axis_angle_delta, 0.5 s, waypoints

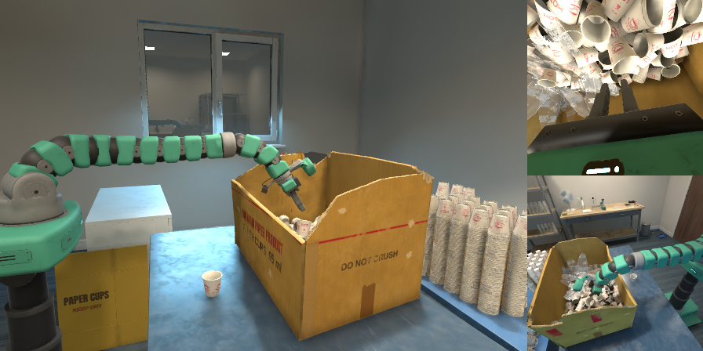R 906 44 201, 51 -17 -85, 20 98 -7, 21. Camera 378 -1087 544, 31 94 -17, 95 -31 1

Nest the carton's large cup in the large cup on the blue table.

position: 1.8 -0.9 -5.5; rotation: 0.98 -0.18 -0.05 2.5
